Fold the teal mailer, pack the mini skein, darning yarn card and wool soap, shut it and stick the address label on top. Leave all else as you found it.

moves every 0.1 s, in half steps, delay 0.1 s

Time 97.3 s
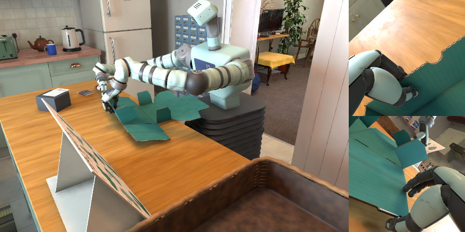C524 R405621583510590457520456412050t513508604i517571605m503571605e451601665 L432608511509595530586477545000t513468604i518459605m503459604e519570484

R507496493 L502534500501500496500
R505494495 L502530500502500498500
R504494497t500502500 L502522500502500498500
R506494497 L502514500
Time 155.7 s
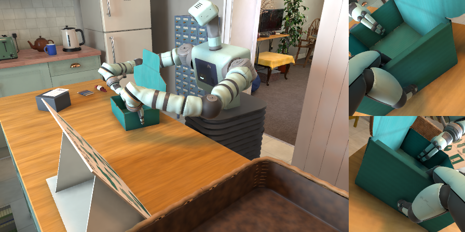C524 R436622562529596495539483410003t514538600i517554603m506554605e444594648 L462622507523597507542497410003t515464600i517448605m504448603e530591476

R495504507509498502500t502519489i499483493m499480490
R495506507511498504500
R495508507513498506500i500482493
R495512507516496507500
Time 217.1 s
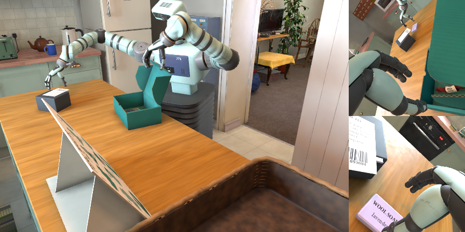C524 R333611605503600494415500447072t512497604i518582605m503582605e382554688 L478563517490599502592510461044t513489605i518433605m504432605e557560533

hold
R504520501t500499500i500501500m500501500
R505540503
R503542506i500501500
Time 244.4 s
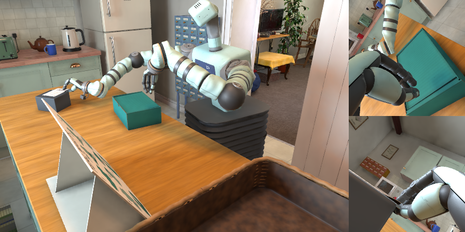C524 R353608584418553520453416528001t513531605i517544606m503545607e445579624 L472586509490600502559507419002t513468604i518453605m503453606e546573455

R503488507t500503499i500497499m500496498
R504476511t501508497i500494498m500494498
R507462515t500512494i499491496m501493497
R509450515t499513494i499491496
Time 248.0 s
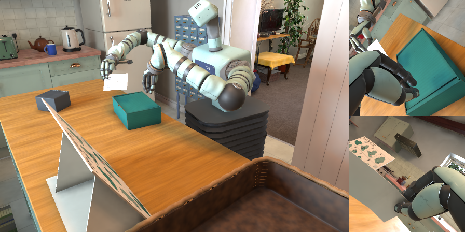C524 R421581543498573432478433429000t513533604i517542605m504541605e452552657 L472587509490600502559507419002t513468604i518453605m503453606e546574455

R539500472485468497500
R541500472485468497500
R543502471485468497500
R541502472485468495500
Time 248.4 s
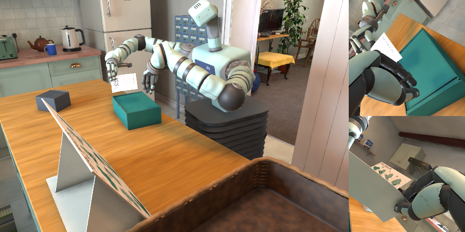C524 R431581536518565427493426433000t513533604i517542605m504541605e448559652 L472587509490600502559507419002t513468604i518453605m503453606e546574455

R541502470485468495500
R541502470485468497500
R539502472487470496500
R534502477489474498500
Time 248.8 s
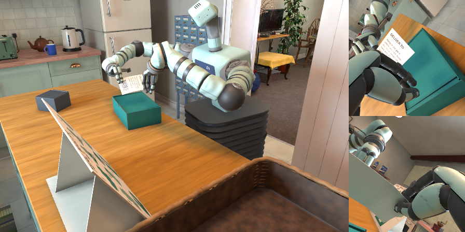C524 R440582529538556427507419441000t513533604i517542605m504541605e445566643 L472587509490600502559507419002t513468604i518453605m503453606e546574455

R520500488494484499500
hold
R502496502
Ri499492497m500495497
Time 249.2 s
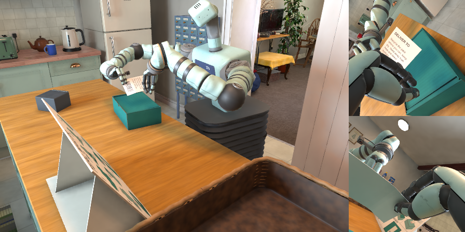C524 R444583527546553429512417445000t513533604i517542605m504541605e444569637 L472587509490600502559507419002t513468604i518453605m503453606e546573455

hold
hold
hold
R502496500
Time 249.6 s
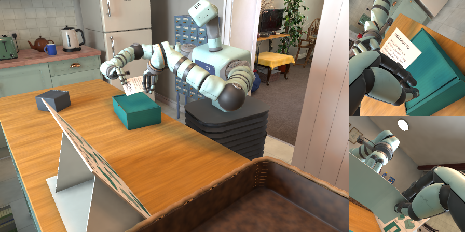C524 R444583527546553429511417445000t513533604i517542605m503541605e444569637 L472587509490600502559507419002t513468604i518453605m503453606e546574455

hold
hold
hold
R504520501
R508544499498500500500 L499498504
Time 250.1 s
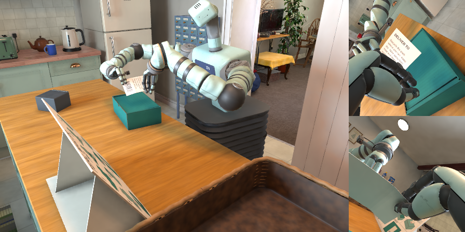C524 R444582526546553429511417445000t513533604i517542605m503541605e444569637 L472587509490600502559507419002t513468604i518453605m503453606e546574455

R506548501495498507500 L486504523
R503544507492496514500 L472510546
R499540516490496520500 L460516569
R496536521486494525500 L452520580
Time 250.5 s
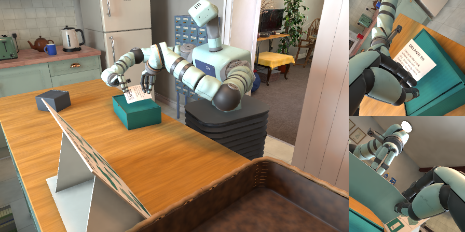C524 R444593527544553428516416448000t513533604i517542605m503541605e444576636 L469588514490600502559507419002t513468604i518453605m503453606e541574456

R497528519485494527500 L451524576
R500524512485494527500 L459528565
R504524509485494529500 L475536537
R503520507485494527500 L488540512
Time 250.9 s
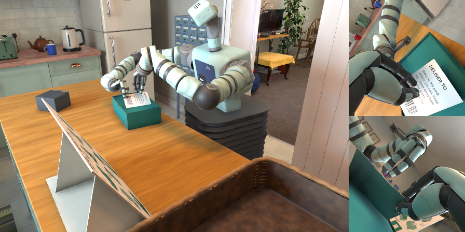C524 R443600530537553423535416459000t513533604i517542605m503541605e444582637 L458594530491600502559507419002t513468604i518453605m503453606e526577465

R503510504491496516500t499512495i500491496m501497498 L496526501
hold
hold
hold
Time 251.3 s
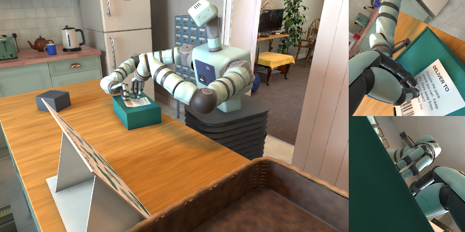C524 R443604531532552421547418466000t513533604i518541605m503541605e445584637 L456600531490600502559507419002t513468604i518453605m503453606e525581466

Rt499509497i499494498m500497499 L502510502
R502496502t500503499i500498499m500499499 L500524500
Rt500499500i500501500m500501500 L500524500
R502494502t500499500i500502500 L502516500
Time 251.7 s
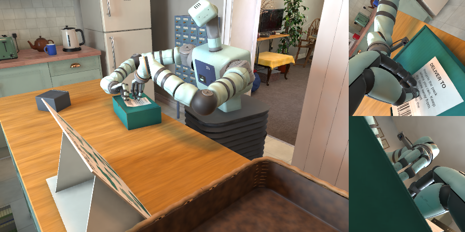C524 R443603531532552421547418466000t513533604i518541605m503541605e445584637 L456603531490600502559507419002t513468604i518453605m503453606e525583466

Rt500499500i500504501m500502500 L504512499
Rt500499500i500505500m500503500 L504510501
Rt499495499i500511500m500508500 L502510502
Rt499491499i500514500m500511500 Lt501502501
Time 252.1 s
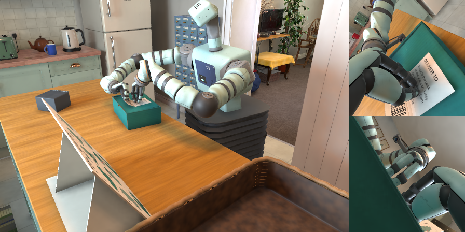C524 R443603531532552421547419466000t514530605i517541605m503543605e445584637 L456606531490599502559507419001t511467604i518453605m503453606e526585466

Rt499490499 Lt502503501
Rt499491500m500506501
R499496504t499493500 Lt503504502
R497494507
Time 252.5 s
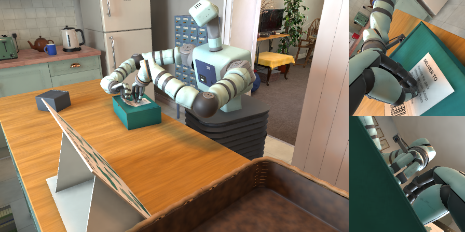C524 R443603531532552421547418466019t513522604i517554605m503554605e445584637 L456606531490599502559507419001t511466603i518453605m503453606e526585466

R496494509 Lt503505502
R489494518
R485496527t500498501 Lt504506502
R481496530t500499501
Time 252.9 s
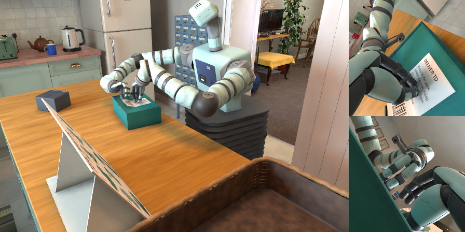C524 R442602533532552421547419466023t512519604i518555605m503555606e445584638 L456605531490599502559507419001t512467604i518453605m503453606e525585466

R482496532t500500501
R478496537t501502501 Lt504506501
R475492539t501503500
R472476544t501504500 Lt504507501
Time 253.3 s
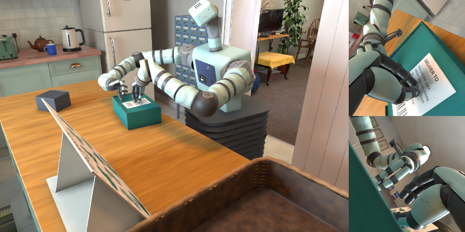C524 R438602540532552421547419466024t512518605i517555605m503555606e445583643 L456605531490599502559507419001t512467604i518453605m503453606e525585466

R472460544t500504500 Lt504507502
R477456537t500504500
R481462528
R491476516 Lt505507502
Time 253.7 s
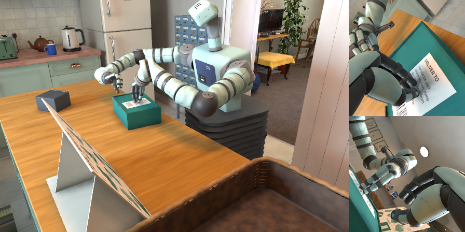C524 R431596549532552421547419466019t513523605i517555605m503555606e446579648 L456605531490599502559507419002t512468604i518453605m503453606e525585466

hold
hold
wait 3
R502498498 Lt505508502
hold
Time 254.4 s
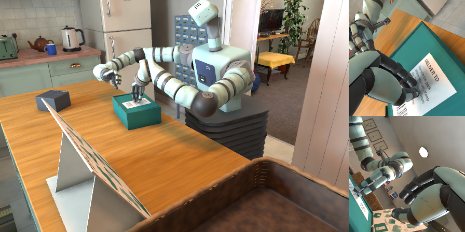C524 R430593551532552421547418466018t513524605i517555605m503555606e446577649 L456605531490599502559507419002t512468604i518453605m503453606e525585466

hold
R502498500
Lt506508503
L502508500
L498496498
L491484494
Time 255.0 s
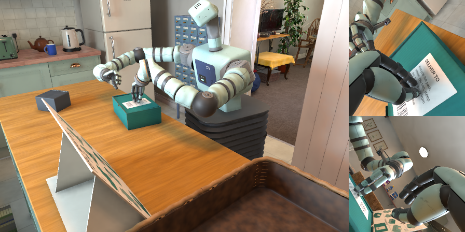C524 R430593551532552421547418466018t513524605i517555605m503555606e446577649 L456605531490599502559507419002t513468605i518453605m503453606e525585466

L473482485
L457490480t497498499
L460502481t495494498
L471510485
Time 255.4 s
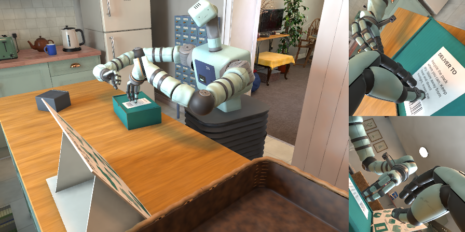C524 R430593551532552421547418466018t513524605i517555605m503555606e446577649 L450603528491600502559507419009t518475607i518453605m503453606e522583468

L484516491
L497518496t499498499
L502512500
L502512502
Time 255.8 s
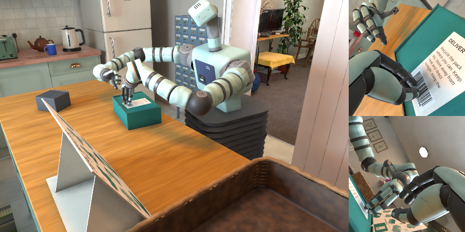C524 R430593551532552421547418466018t513524605i517555605m503555606e446577649 L445606526490599502559507419003t513469605i518453605m503453606e521585469

hold
hold
L507494505
L521480512
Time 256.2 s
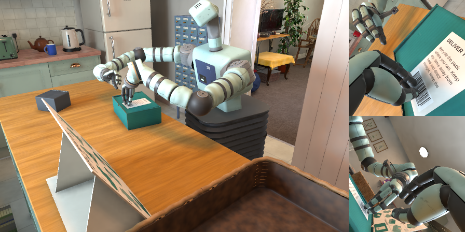C524 R430593551532552421547418466018t513524605i517555605m503555606e446577649 L446606526490599502559507419002t512468604i518453605m503453606e521585469

L547478524
L571486533
L573494533
L560500527
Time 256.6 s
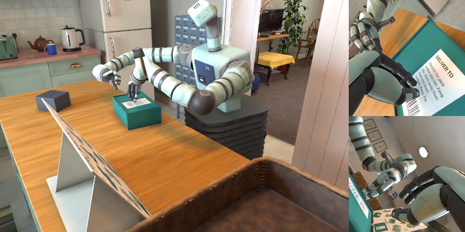C524 R429593551532552421547418466018t513524605i517555605m503555606e446577649 L454603531490599502559507419003t513468604i518453605m503453606e524583466

L536514518
L516524507
L504516501
hold
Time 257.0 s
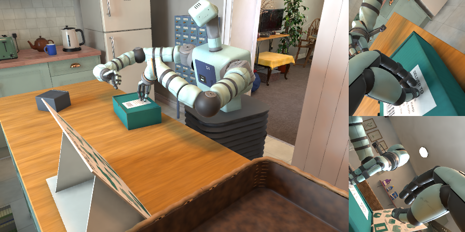C524 R430593551532552421547418466018t513524605i517555605m503555606e446577649 L463605535490599502559508419002t512468604i518453605m503453606e528584464

hold
Lt502502501
R500496500t500497500i500503501m500503500 L498506500t502506501i500497500m500497500
R500484500t500492500i500508501m500508500 L498488500t503513501i500491500m500491500
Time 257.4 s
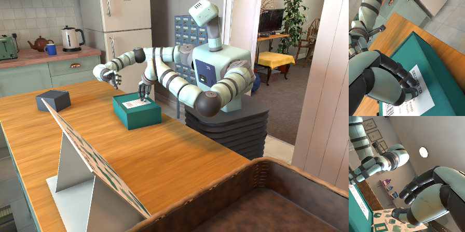C524 R430593551532552421547418466018t513524605i517555605m503555606e446577649 L463605535490600502559507419001t511467604i518453605m503453606e528584464

R502472502t500489500i500511500m500511500 L502466498t503521501i500486500m500486500
R504468501m500508500 L509446482t501520500i500484500m500484500
R504470501 L518440468t499511500
R506480501 L526440452
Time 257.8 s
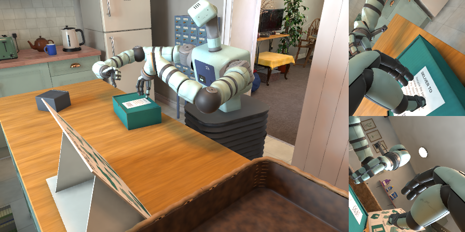C524 R429588551532552421547418466038t513514605i518565605m503565606e446575650 L463598532490600502559507419035t514486605i518439605m503438606e528579463

L528442442t499500500
R502498500 L528444442e539478480
L526448446
L522458455
